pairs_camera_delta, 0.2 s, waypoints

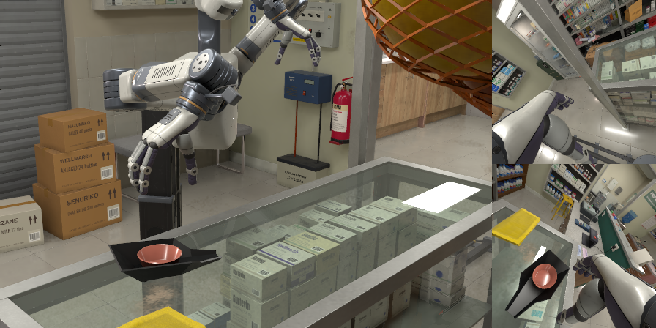R -146 34 1104, -2 96 28, -85 13 -51, 86, tips 15 -4 124, 21 97 126, 4 97 125, -13 98 122, -27 94 107. L 155 -313 1818, -2 96 29, -99 -5 10, 96, tips 15 12 123, 21 -106 124, 4 -106 125, -13 -107 122, -28 -104 102. Camera 506, 2 -96 -29

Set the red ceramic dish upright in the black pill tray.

R: position x=+0 y=-2 z=+2 rotation rx=+0.3 ry=+0.0 rz=-0.1 grip=-1 thumb thumb_x=+0 thumb_y=-1 thumb_z=+0 middle middle_x=+0 middle_y=+0 middle_z=+0 ring ring_x=+0 ring_y=+1 ring_z=+0 little little_x=-1 little_y=+3 little_z=-1 | L: position x=+0 y=+0 z=-1
